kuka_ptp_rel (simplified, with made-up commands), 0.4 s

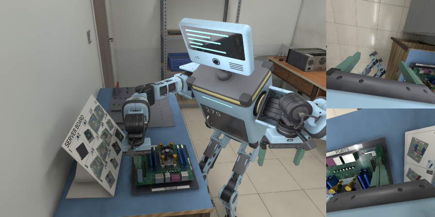R joints 123 8 -83 56 -93 96 -4, 637 -63 92, 0 0 -100, 78 -63 0, 0. L joints 150 76 -88 119 112 -112 93, 380 379 225, -1 0 -100, 71 -71 -1, 110. Torso joints 344. Base. Camera 1066 520 751, -62 -62 -48, -71 71 -1

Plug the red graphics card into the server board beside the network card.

R: PTP_REL {A1 0.00, A2 -0.06, A3 -0.01, A4 -0.13, A5 0.02, A6 0.02, A7 -0.06}
R: GRIP(42.8)
